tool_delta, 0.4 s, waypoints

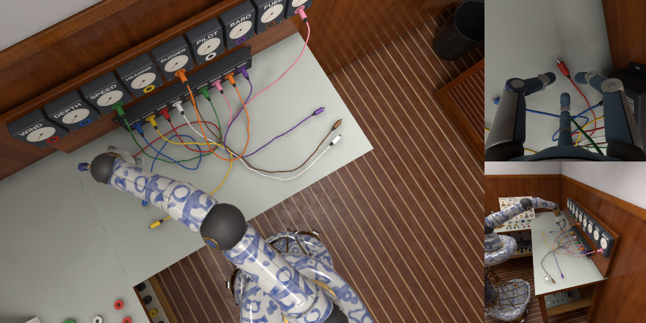R -362 1105 199, -15 96 24, 44 -15 89, 36, tips 0 -26 146, 23 13 146, -23 13 146. Base. Camera 2018, 0 98 18, 100 0 0

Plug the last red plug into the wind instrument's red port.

R498497546501498501500t500500500i501500500m500500500 B500500500
